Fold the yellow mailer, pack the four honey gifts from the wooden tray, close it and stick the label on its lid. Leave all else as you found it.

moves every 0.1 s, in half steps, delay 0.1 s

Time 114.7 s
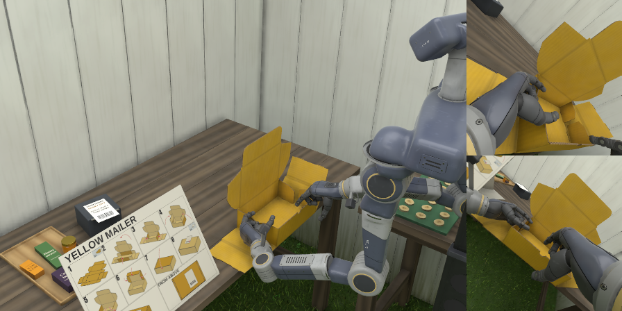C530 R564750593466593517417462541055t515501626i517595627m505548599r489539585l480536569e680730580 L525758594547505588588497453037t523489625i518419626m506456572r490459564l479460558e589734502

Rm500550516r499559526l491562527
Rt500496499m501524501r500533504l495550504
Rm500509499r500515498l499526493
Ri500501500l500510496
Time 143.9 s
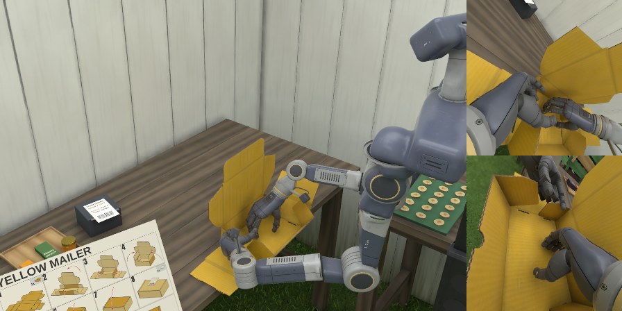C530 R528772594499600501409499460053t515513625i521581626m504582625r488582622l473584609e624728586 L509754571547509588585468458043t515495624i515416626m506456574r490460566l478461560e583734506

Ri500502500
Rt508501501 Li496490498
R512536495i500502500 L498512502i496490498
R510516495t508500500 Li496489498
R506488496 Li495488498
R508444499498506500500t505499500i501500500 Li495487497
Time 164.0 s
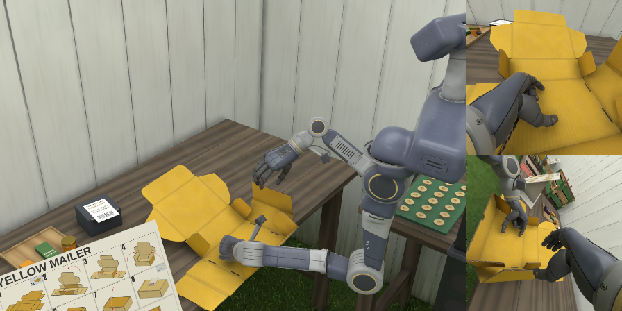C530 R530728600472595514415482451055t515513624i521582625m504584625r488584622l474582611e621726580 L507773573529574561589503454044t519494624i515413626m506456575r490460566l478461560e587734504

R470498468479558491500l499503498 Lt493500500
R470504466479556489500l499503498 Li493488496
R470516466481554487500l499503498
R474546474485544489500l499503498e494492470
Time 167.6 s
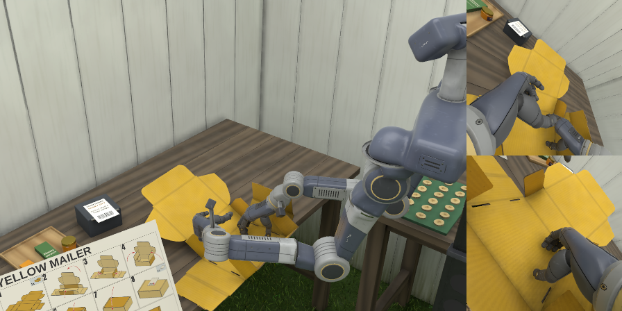C530 R520772588500600500402500520052t515512624i521578625m504580625r488583622l473581611e622726572 L487736568546522586587470461046t515495624i515412625m506456575r490460566l478461560e565730511

R502482498t500500501i500502501r500499500l499504498 L463516490502492466500
R502484496t500498500i500502500m500501500r500500499l499504498 L486510495
Rl499504498 L500504498
R504496500i500501500l499503498
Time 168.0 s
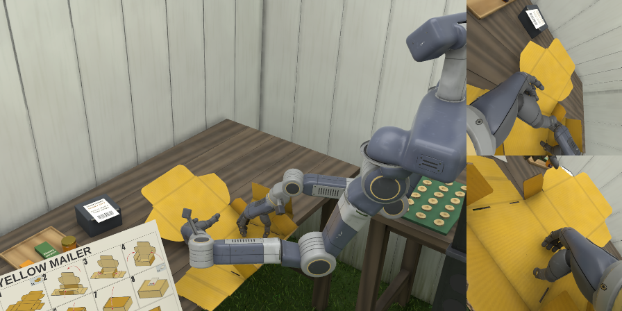C530 R519769587500600500402500520054t515512624i521581625m504581625r488582621l473581611e622726572 L480738566546511588581453464046t515495624i515412625m506456575r490460566l478461560e556726512

Rr500500501l499503498 L502500502500500500500
Rl499503498
Rl499504498
Rl499504498
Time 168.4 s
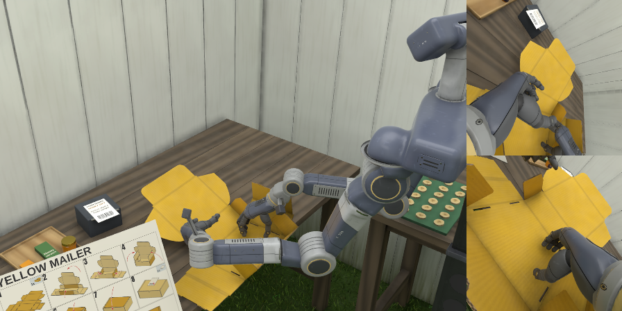C530 R519769588500600500402500520055t515512624i521582625m504582625r488582622l473581611e622726572 L480739566546511588581453464046t515495624i515412625m506456575r490460566l478461560e556726512

R504498500l499504498
R506496500l499503498e501500492 L506498498
R508496499l499503498
Rl499503498
Rl499504498
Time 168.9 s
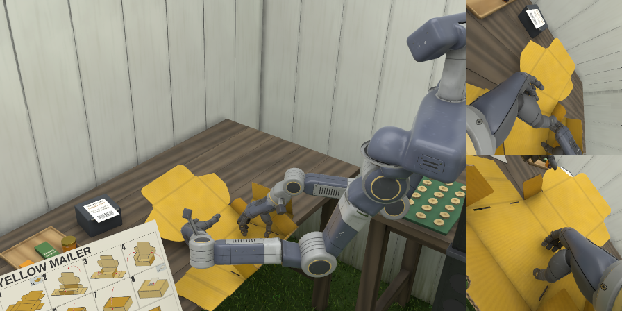C530 R520769588500600500402500520055t515512624i521582625m504582625r488582622l473581611e622726571 L480739566546511588581453464046t515495624i515412625m506456575r490460566l478461560e557726511

Rl499504498
Rl499504498
R504500502l499504498 L504500502
R506500504l499504498 L506500504 B500502500
R508500506l499503498 L510498507 B500504500
R509498509l499503498 L511498509 B500507500
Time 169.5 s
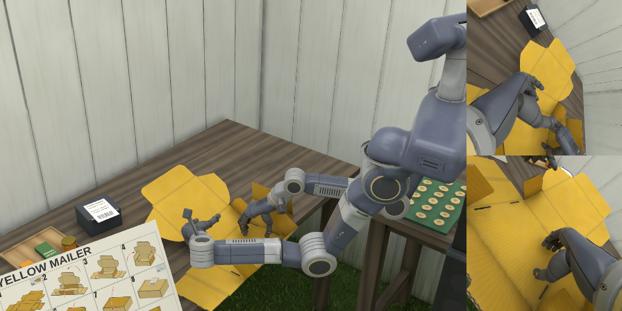C530 R520769588500600500402500520055t515512624i521582625m504582625r488582622l473581611e623726571 L481739566546511588581453464046t515495624i515412625m506456575r490460566l478461560e557726511

R511498513l499503498 L511500513 B500509500
R515500515l499504498 L513500515 B500510499
R517500517l499504498 L517498517 B500512499
R519498521l499504498 L521498521 B500513500
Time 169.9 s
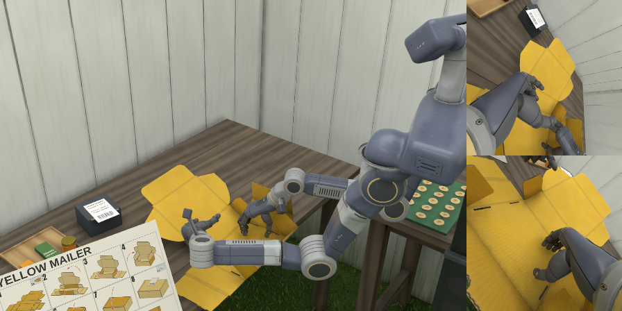C530 R520769588500600500402500520055t515512624i521582625m504582625r488582622l473581611e622727569 L480739566546511588581453464046t515495624i515412625m506456575r490460566l478461560e556727509

R521500523l499503498 L521498521 B499514500
R521500521l499503498 L521498521500498500500 B499515500
R521498521l499503498 L521498523 B500516500
R519498523l499504498 L521498521 B500515500
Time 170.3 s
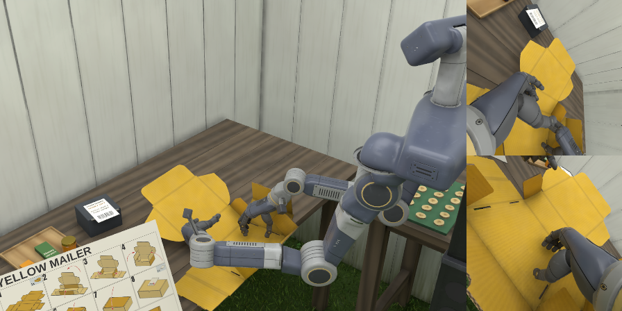C530 R521769588500600500402500520055t515512624i521582625m504582625r488582622l473581611e621728566 L481739566546511588581453464046t515495624i515412625m506456575r490460566l478461560e557729505

R519500523l499504498 L519500521 B500514499
R521500521l499504498 L519500521 B500514499
R519498519l499504498 L519498519 B500513500
R515500517l499504498 L517498517 B500511500
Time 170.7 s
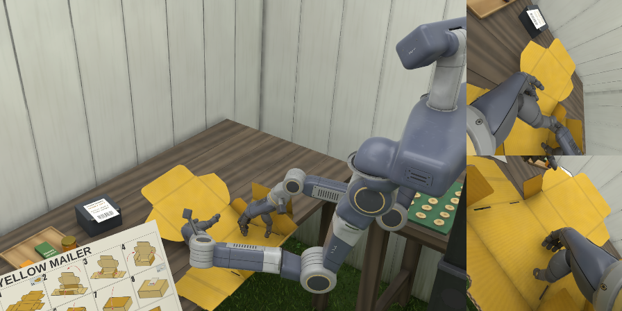C530 R520769587500600500402500520055t515512624i521582625m504582625r488582622l473581611e620730562 L480739566546511588581453464046t515495624i515412625m506456575r490460566l478461560e556730500

R513500513l499503498 L515498513 B500509500
R511498513l499503498 L511498513 B500507500
R509498509l499503498 L509498509 B500505500
R506498504l499504498
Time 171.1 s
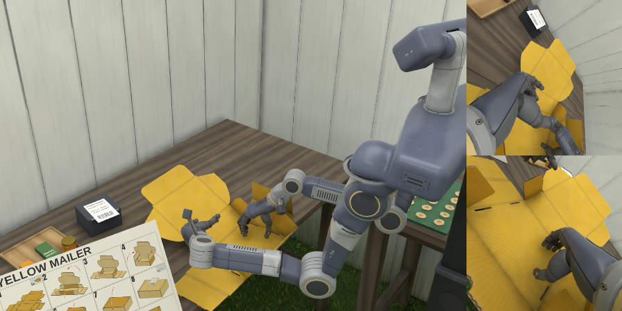C530 R520769587500600500402500520055t515512624i521582625m504582625r488582622l473581611e619730560 L480739566546511588581453464046t515495624i515412625m506456575r490460566l478461560e555731497

Rl499504498
Rl499504498
Rl499504498
R502500500l499503498 L502500500
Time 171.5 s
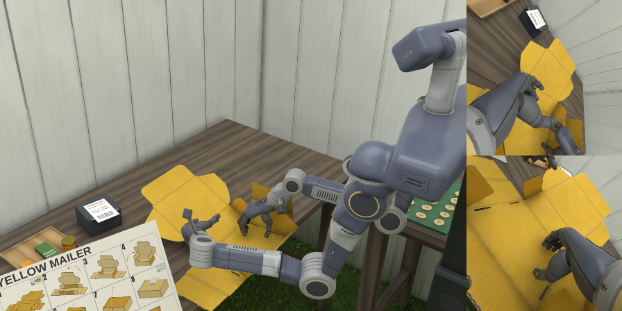C530 R520769587500600500402500520055t515512624i521582625m504582625r488582622l473581611e618730559 L480739566546511588581453464046t515495624i515412625m506456575r490460566l478461560e555731496

Rl499503498
Rl499503498
Rl499504498
Rl499504498
Rl499504498
Rl499504498
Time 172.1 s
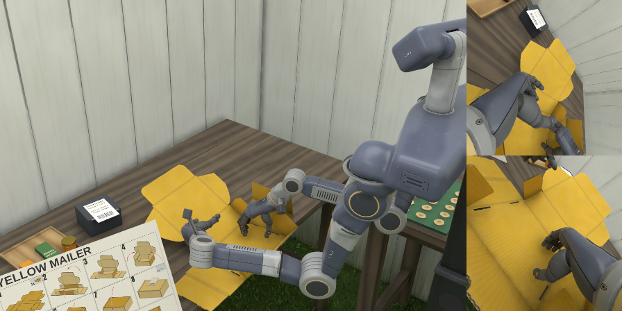C530 R520769588500600500402500520055t515512624i521582625m504582625r488582622l473581611e618730559 L480739566546511588581453464046t515495624i515412625m506456575r490460566l478461560e555731496

R496500494500488500500l499503498
R485502479500464500500l499503498
R476502468500446500500l499503498
R474502464500442500500l499504498
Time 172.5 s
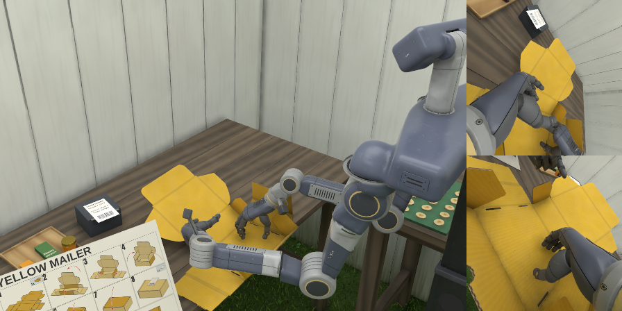C530 R518769584500600500400500502055t515512624i521582625m504582625r488582622l473581611e617730560 L480739566546511588581453464046t515495624i515412625m506456575r490460566l478461560e555731496

R480508471500452502500l499504498
R491518485500476502500l499504498
R500524498l499504498 L498510504
R504524500l499503498 L487534511
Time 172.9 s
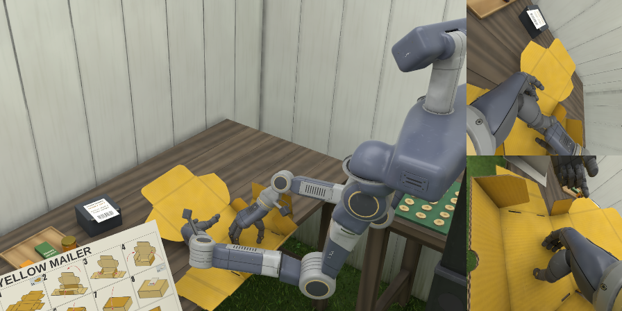C530 R513772580500600500403500475055t515512624i521581625m504581625r488582622l473581611e610727562 L480739566546511588581453464046t515495624i515412625m506456575r490460566l478461560e555731496

R506530500500500498500l499503498 L481548517498500498500
R506536500l499503498 L479550517493500492500
R508540501t500502501l499504498 L487544509493500492500
Ri500503501m500502501l499504498 L506530496
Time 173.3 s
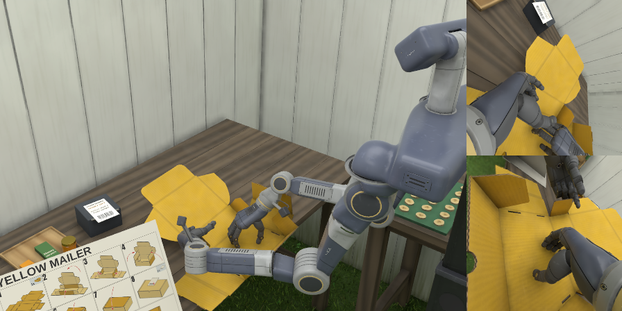C530 R513772579499600500403499475056t515509624i521579625m504580625r488582622l473581611e609727563 L477749569546512588579449465046t515495624i515412625m506456575r490460566l478461560e551729498

Rt500505501m500503501l499504498 L521514485500500502500
Rt500506501i500505501l499504498 L531502480504500506500
Ri500506501l499503498 L538500476505500508500i499500500
Rt500507501m500503501l499503498 L542502473505500508500
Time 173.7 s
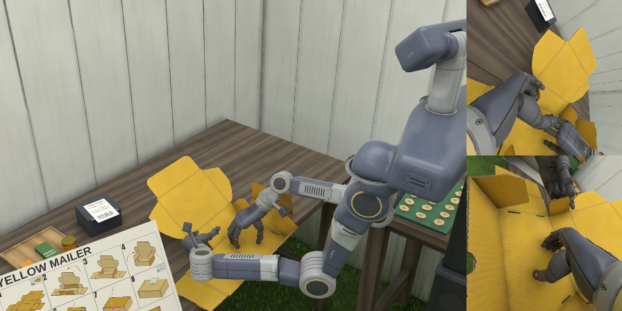C530 R513772579499600500403499475056t515509624i521579625m504581625r488582622l473581611e609727563 L481750566546511588581453464045t515495624i517412626m506456575r490460566l478461560e554730497

Ri500506500m500503500l499503498 L540508472507500508500
Ri500507500l499504498 L538514474507500508500i497499500
Rt500506500l499504498 L538520476505500508500
Rt500507500l499504498 L536524476505502508500i496498499
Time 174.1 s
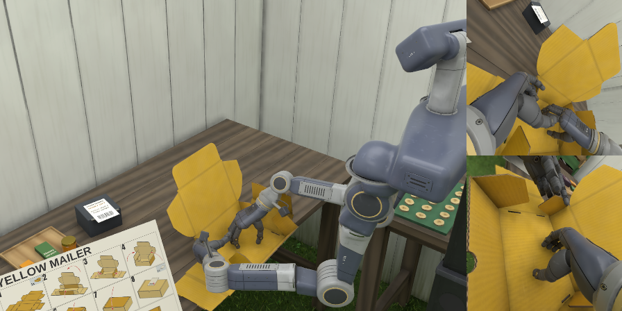C530 R513772580500600500403500475056t515510625i521580625m504583625r488582622l473581611e609727563 L490751560544511589585462462045t515495624i517413626m506456575r490460566l478461560e565733492

Ri500507500m499501501l499504498 L529526482506502504500i496497499
Rl499503498 L515522491i496496499
Ri501507500l499503498 L504516498i496495499
Rl499503498 Li496493499
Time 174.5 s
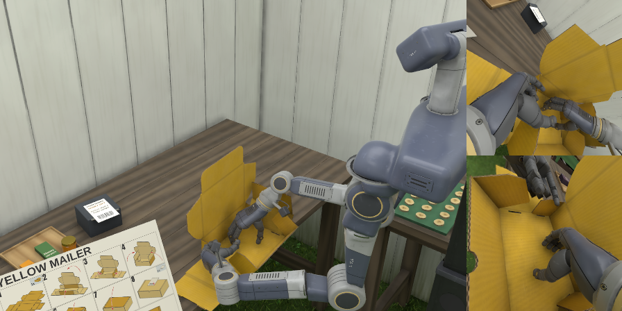C530 R513772579500600501403500475058t515511625i521585625m504583625r488582622l473581611e609727563 L495754556544509589586468461043t515495624i516416626m506456575r490460566l478461560e571734489

Rt501507500i500502500m500500501l499504498 Li496492498
Ri500499500l499504498 Li496491498
Rt501508500l499504498 Li496490498
R508536502i500498500l499504498 Li496489498
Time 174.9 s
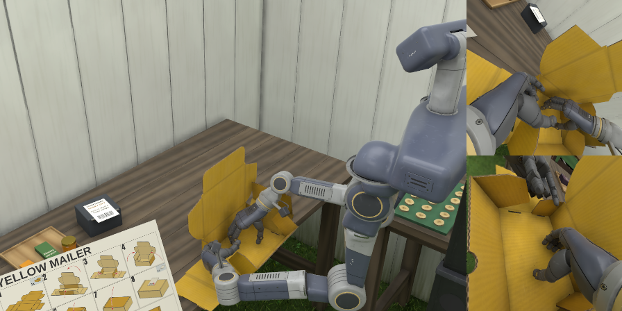C530 R513772579499600501403500475059t515510625i521587625m504583625r488582622l473581611e609727563 L495754556544509589586468461043t515495624i515416625m506456575r490460566l478461560e571734489

R508516501t501509500i500497500m500500501l499504498 Li496489498
R506488496i500496500l499503498 Li496488498
R508442495498506500500t501506499i500496500l499503498 L498512502i495487498
R514400495500514502500t500497500m501499500l499503498e503500486 Li495486498
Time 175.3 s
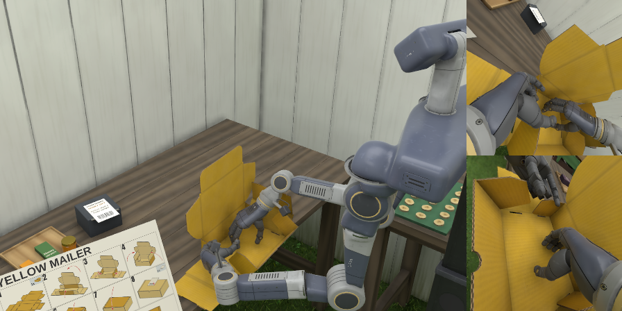C530 R514770579500600500403501475050t515518625i521583625m504583626r488582622l473581611e610727563 L494754556544509589586468461043t515495624i516416625m506456575r490460566l478461560e571734489

R527392486500522506500t500494500l499504498e515504479 L502514500498500496500i494485498
R534406474499528510500t500494500m500499499l499504498 L502514500
R543444459501536518500l499504498 Li494487497
R550482443502542526500l499503498 Li494488497
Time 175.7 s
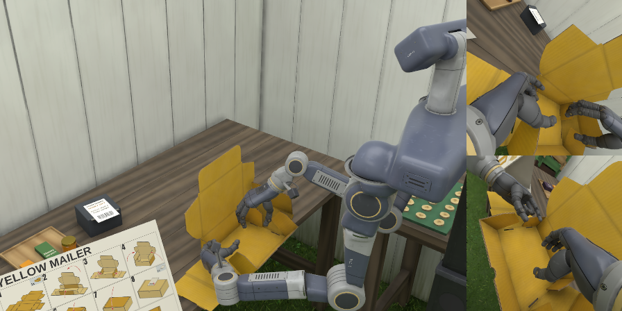C530 R520748575494600501400494493053t515513624i521581625m504582625r488582622l473581611e614729559 L494753556544509589586469460045t515495624i516412626m506456575r490460566l478461560e571734489

R552500437504546530500t500499500l499503498
R548504437504546530500l499503498 Li493487496
R534516438502546526500l499504498
R514534441503548520500l499504498
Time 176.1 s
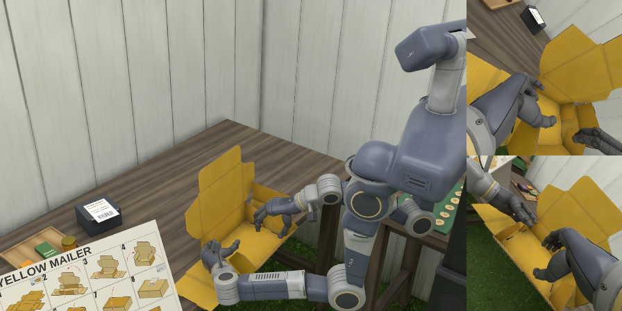C530 R530747561473596510408472526054t515512624i521581625m504582625r488582622l473581611e638734562 L495753556544509589587469460045t515495624i515412626m506456575r490460566l478461560e571734489

R483554449501552512500l499504498
R463562458500552506500l499504498
R470544474500536502500l499504498 Li493487497
R485520489500516500500l499503498
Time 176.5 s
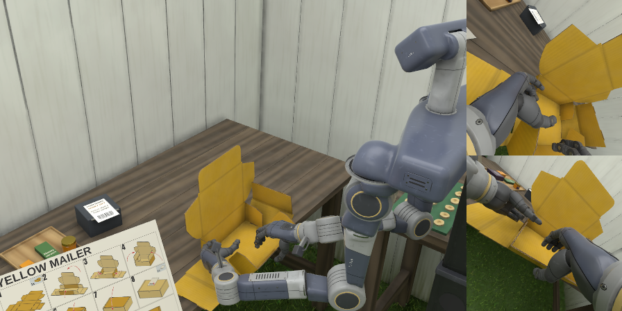C530 R527759551471593521425464556054t515512624i521581625m504582625r488582622l473581611e634733558 L494753556544509589587469461045t515495624i515412625m506456575r490460566l478461560e571734489

R496506500500504500500l499503498
Rl499503498
Rl499504498
Rl499504498
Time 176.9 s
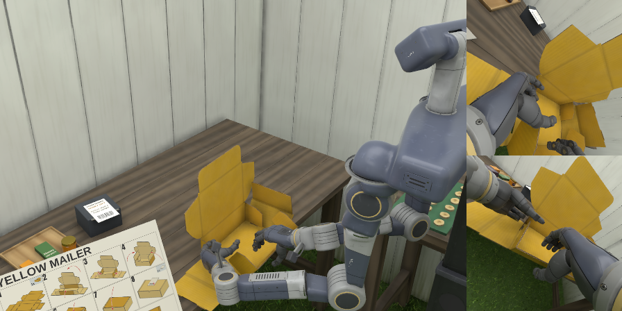C530 R526760550472593523428464559054t515512624i521581625m504582625r488582622l473581611e631733555 L495753556544509589587469461046t515495624i515411625m506456575r490460566l478461560e571734489

R498502502l499504498
Rl499503498
R498502504l499503498 Li493489497
R496504504l499503498
Rl499504498
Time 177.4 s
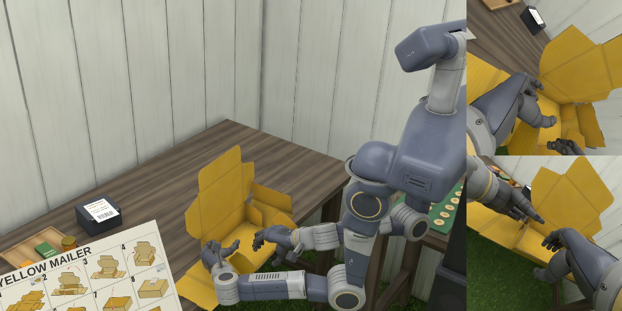C530 R526760550472593523428464559054t515512624i521581625m504582625r488582622l473581611e631733555 L495753556544509589587469461046t515495624i515411625m506456575r490460566l478461560e571734489

R496502502l499504498
Rl499504498
Rl499504498
R496500504l499504498
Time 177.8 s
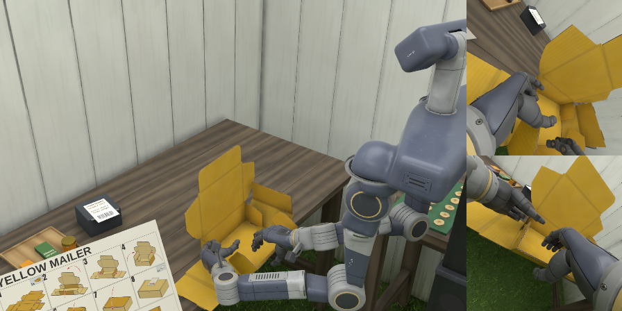C530 R525760550472593523428464559054t515512624i521581625m504582625r488582622l473581611e630733555 L494753556544509589587469461045t515495624i515412626m506456575r490460566l478461560e571734489

R481494513l499503498
R469488522l499503498
R466484524l499503498
R468486524l499504498 L502518502498500496500
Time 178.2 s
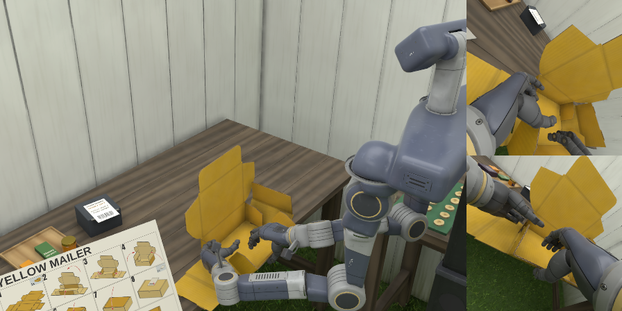C530 R522759553472593523428464559055t515512624i521581625m504582625r488582622l473581611e628732554 L495753556544509589587469461045t515495624i515412626m506456575r490460566l478461560e571734489

R468492524t500501500l499504498 L502524500506500506500
R473496520l499504498 L502530498511502515500
R483498513l499503498 L502534498515502519500
Rl499503498 L504532500515500519500
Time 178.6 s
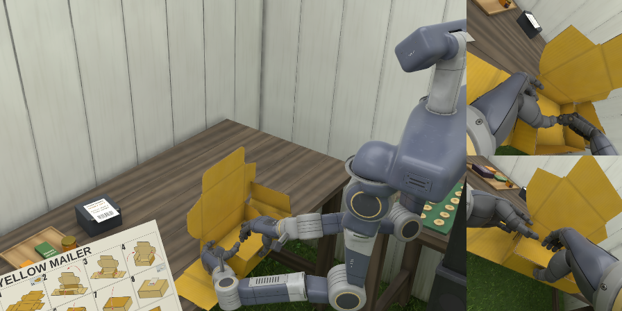C530 R515756557472593523428464559056t515511624i521581625m504582625r488582622l473581611e623731552 L495755556543508590589479459047t515495624i515409625m506456575r490460566l478461560e571734489

Rt500502500l499503498 L504530500511500515500i494492497
R504498500l499504498 L504528500507502508500i493493497
R520490497500492500500l499504498 Lt496501500
R536478496500480498500l499504498 L504522502498500496500t492502500i493495498
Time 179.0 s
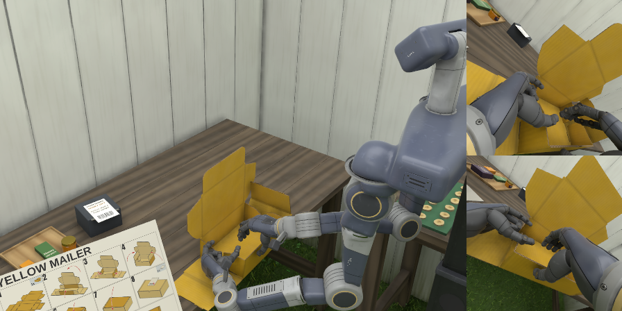C530 R515756558472593523428464559055t515512624i521581625m504582625r488582622l473581611e623731552 L495757556543504590590498457046t522493624i515408625m506456575r490460566l478461560e569734490

R538450508498462496500l499504498 Lt490502500
R531432520496450496500l499504498 Lt489503500i493496499
R515452517498466500500l499503498 Lt488503500
R502484506l499503498 Lt487503499i494497499
